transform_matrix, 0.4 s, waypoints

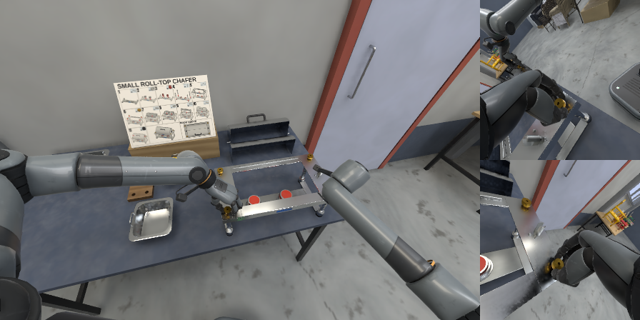R 590 -298 190, 1 1 -100, 81 -58 0, 17, tips 16 30 123, 25 65 124, 6 61 123, -14 43 56. L 459 97 188, 1 1 -100, 9 100 1, 18, tips 17 -33 122, 25 -66 124, 6 -68 124, -14 -43 56. Base. Camera 131 10 780, 70 8 -71, 12 -99 0
right matrix: 0.584 0.812 0.008 0.590 0.812 -0.584 0.008 -0.298 0.011 0.002 -1.000 0.190; gripper: 0.017; thumb: 0.016 0.030 0.123; index: 0.025 0.065 0.124; middle: 0.006 0.061 0.123; ring: -0.014 0.043 0.056
left matrix: -0.996 0.094 0.009 0.459 0.094 0.996 0.009 0.097 -0.008 0.010 -1.000 0.188; gripper: 0.018; thumb: 0.017 -0.033 0.122; index: 0.025 -0.066 0.124; middle: 0.006 -0.068 0.124; ring: -0.014 -0.043 0.056
base: 0.000 0.000 0.000

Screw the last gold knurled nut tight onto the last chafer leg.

right matrix: 0.097 0.995 0.010 0.591 0.995 -0.097 0.008 -0.297 0.009 0.009 -1.000 0.191; gripper: 0.022; thumb: 0.016 0.027 0.123; index: 0.025 0.067 0.124; middle: 0.006 0.063 0.123; ring: -0.013 0.043 0.056
left matrix: -0.914 -0.405 0.005 0.457 -0.405 0.914 0.010 0.093 -0.009 0.007 -1.000 0.188; gripper: 0.020; thumb: 0.017 -0.032 0.122; index: 0.025 -0.067 0.124; middle: 0.006 -0.069 0.124; ring: -0.013 -0.042 0.057
